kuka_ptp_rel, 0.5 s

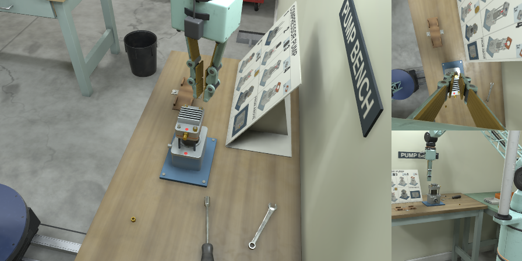R joints -13 48 76 0 55 120, 934 213 227, 1 0 -100, 96 -29 1, 15. Torso joints 164. Base. Camera 1027 -374 725, -12 67 -74, 98 20 2

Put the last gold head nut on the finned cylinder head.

PTP_REL {A1 5.68, A2 -0.84, A3 2.75, A4 -0.04, A5 -1.69, A6 -11.12}
GRIP(20.5)
